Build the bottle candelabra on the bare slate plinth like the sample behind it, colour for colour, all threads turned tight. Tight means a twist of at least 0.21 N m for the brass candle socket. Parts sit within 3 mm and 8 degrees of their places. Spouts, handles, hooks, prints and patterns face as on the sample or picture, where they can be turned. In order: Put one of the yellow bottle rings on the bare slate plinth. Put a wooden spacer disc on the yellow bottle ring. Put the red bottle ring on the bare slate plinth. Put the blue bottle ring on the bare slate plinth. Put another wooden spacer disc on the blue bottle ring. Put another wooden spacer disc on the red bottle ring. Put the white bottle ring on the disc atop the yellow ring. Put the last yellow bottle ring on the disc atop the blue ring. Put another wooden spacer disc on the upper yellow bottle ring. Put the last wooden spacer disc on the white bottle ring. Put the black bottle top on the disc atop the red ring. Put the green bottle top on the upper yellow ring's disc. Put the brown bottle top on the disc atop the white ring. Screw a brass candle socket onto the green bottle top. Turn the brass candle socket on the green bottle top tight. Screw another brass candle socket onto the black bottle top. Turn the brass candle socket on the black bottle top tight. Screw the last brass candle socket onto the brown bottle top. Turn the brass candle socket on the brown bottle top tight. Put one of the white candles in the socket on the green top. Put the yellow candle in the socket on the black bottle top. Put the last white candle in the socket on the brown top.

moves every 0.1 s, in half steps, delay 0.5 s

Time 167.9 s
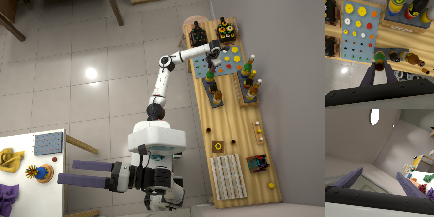C569 R413669271403476508480591536128e483760253 L542873455500600500525500403031e471828443

L501500497500608500500
L501500497500608500500
L501500497500608500500
L501500497500608500500
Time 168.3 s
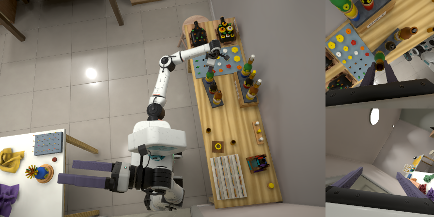C569 R413669271403476508480591536128e483760253 L542873456499600500447500415031e472828443

L501500497500608500500e499494498
L501500497500608500500
L501500497500608500500
L501500497500608500500
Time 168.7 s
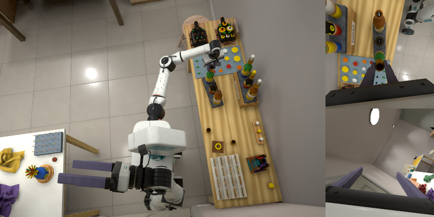C569 R413669271403476508480591536128e483760253 L542873456499600500402500480031e472829443

L501500497500600500500
L499500498500562500500
L499500498500522500500
hold
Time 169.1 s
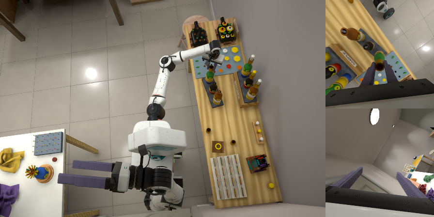C569 R413669271403476508480591536128e482760253 L542873456500600501418500557031e472828443

hold
L499500498500500500510
hold
hold
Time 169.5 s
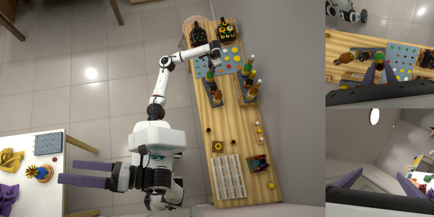C569 R413669271403476508480591536128e482760253 L542873456500600501462499593031e471828443

hold
L500500500500476500500
L500500500500432500500
L500500500500402500500
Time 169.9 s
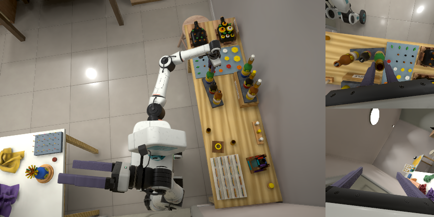C569 R413669271403476508480591536128e482760253 L542873455500600501463500593040e471828443

L500500500500394500500
L500500500500394500500
L500500500500392500500e501494497
L500500500500392500500
